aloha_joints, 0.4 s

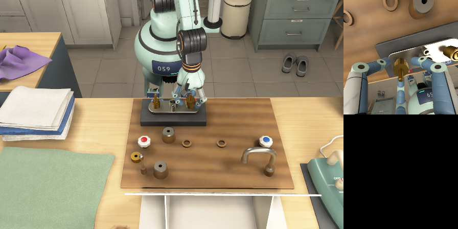R joints -13 18 114 -3 40 150, 409 96 948, -1 -1 -100, -71 -70 1, 52, tips 0 -34 146, 30 17 146, -29 17 146. Torso joints 276. Base. Camera 1221 68 1738, -68 -3 -73, -2 100 -3
[-0.227, 0.321, 1.998, -0.052, 0.701, 2.626, 0.36, 0.000, -0.034, 0.146, 0.030, 0.017, 0.146, -0.029, 0.017, 0.146, 0.276, 0.000, 0.000, 0.000]

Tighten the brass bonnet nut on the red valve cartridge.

[-0.227, 0.321, 1.996, -0.050, 0.705, 1.778, 0.37, 0.000, -0.034, 0.147, 0.030, 0.017, 0.146, -0.030, 0.017, 0.146, 0.276, 0.000, 0.000, 0.000]
